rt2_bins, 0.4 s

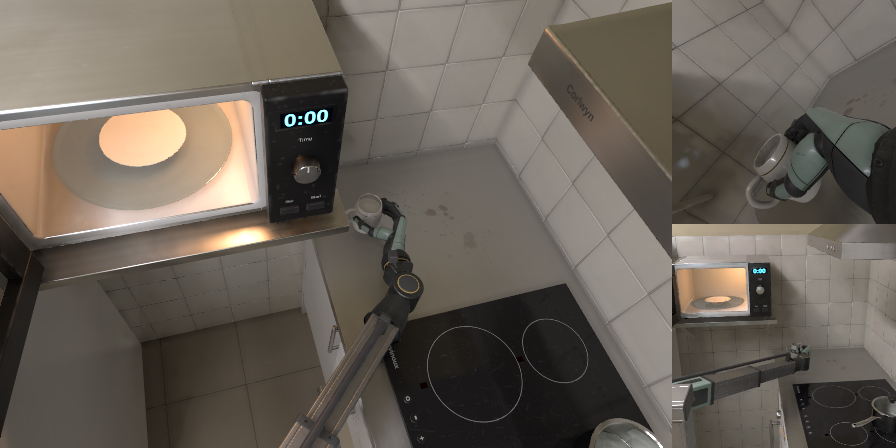R 857 -629 100, 87 47 -16, 48 -88 0, 60, tips 15 9 124, 21 83 125, 4 84 125, -13 86 122. Camera 244 -291 1045, 52 -22 -83, -27 -96 8

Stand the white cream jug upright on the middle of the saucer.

0 121 133 148 128 128 128 136 128 128 128 128 128 128 128 128 128 128 128 128
